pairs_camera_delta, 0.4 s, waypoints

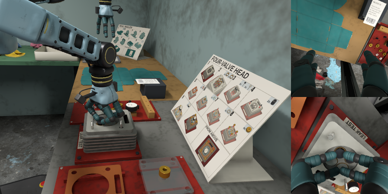R -127 80 662, -2 90 44, -78 -29 55, 12, tips 19 -13 109, 19 15 109, -19 8 106, -19 -7 106. L -205 -327 1067, -7 92 38, 48 37 -80, 112, tips 19 66 131, 19 -66 131, -19 -66 131, -19 66 131. Base. Camera 1213, 7 -92 -38

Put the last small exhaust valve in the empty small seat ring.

R: position x=+0 y=+2 z=+2 rotation rx=+0.1 ry=+0.3 rz=-0.6 grip=-12 thumb thumb_x=+0 thumb_y=+5 thumb_z=-3 index index_x=+0 index_y=-7 index_z=-4 middle middle_x=+0 middle_y=+0 middle_z=+0 ring ring_x=+0 ring_y=+0 ring_z=+0 | L: position x=+0 y=+0 z=+0 | base forward=+0 left=+0 turn_left=+0.0
